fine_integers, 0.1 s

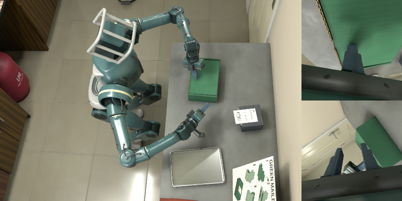R 518 -213 946, 51 82 -27, -40 -6 -91, 38. L 460 -7 907, 12 -34 -93, 91 -34 25, 0. Base. Camera 496 -976 2591, -15 43 -89, 99 9 -12
51758,-21276,94581,-16764,7820,-1699,3797,46050,-746,90684,23102,15378,-1262,0,0,0,0

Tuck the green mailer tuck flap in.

55878,-23276,93974,-17106,9063,-2367,3797,46573,340,91992,22982,15978,-1520,0,-17,2,0
